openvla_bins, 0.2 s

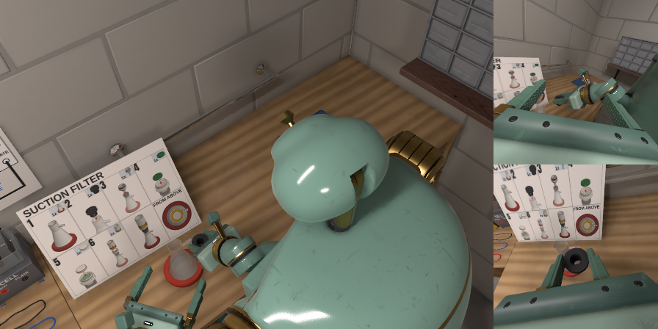R -119 196 1152, -54 -1 84, 67 -61 42, 42. L -148 235 917, 30 -71 64, 95 17 -26, 110. Camera 1187, -7 -63 -77

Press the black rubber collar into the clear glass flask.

120 137 118 125 115 111 84 128 128 128 128 128 128 255
